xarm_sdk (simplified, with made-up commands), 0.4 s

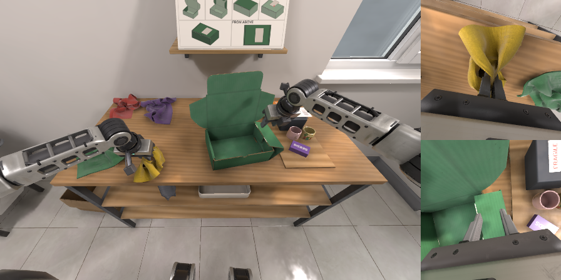R 604 -205 126, 41 11 -91, 24 -97 0, 40. L 446 280 59, 30 2 -95, -8 100 0, 4. Base. Head 4 47. Camera 120 6 529, 68 5 -73, 7 -100 0
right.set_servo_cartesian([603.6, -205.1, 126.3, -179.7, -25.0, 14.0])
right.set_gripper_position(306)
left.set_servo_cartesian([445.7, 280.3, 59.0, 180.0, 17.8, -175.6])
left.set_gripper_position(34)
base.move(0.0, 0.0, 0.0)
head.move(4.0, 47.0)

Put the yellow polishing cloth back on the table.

left.set_servo_cartesian([445.9, 280.0, 33.5, 180.0, 17.8, -175.6])
left.set_gripper_position(384)
head.move(4.0, 46.9)
